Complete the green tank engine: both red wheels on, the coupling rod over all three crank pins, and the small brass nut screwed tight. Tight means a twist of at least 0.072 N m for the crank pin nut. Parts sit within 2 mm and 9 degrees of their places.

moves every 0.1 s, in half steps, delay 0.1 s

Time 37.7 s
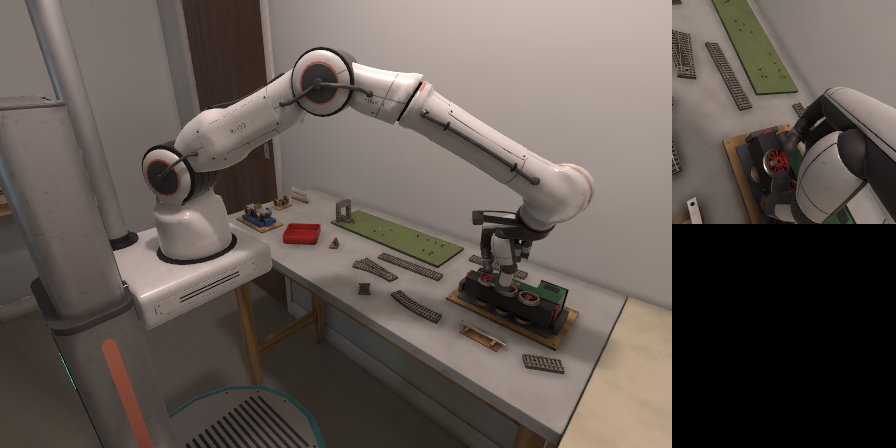C525 R587614421498600502510498600016t522540655i525590657m509564589r486562580l469560573e498508409

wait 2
R497500501
R497502501
R497504501
R497504501
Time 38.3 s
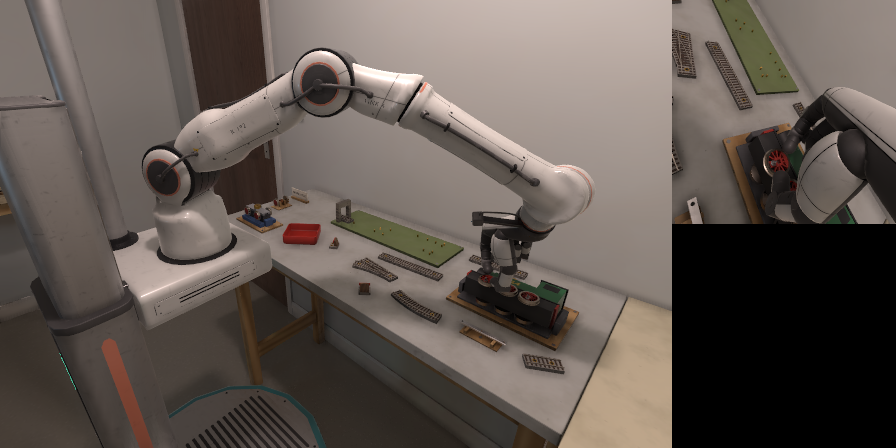C525 R587615421498600502510498600016t522540655i525589657m509564589r486562580l469560573e498509409

R497504501
R497498501
hold
hold
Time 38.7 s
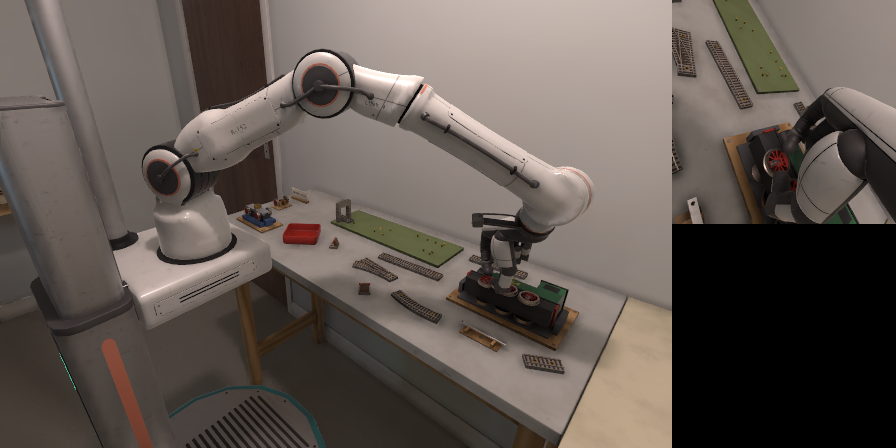C525 R587615421498600502510498600016t522540655i525589657m509564589r486562580l469560573e498509409

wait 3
Ri502489495
Rt501506498i501495498
R498496499t500499500i501500500
Ri500501500
R498494499t500498500i500502500
R496482498500502500500t500497500i499504500m500500501r500500501l500500501
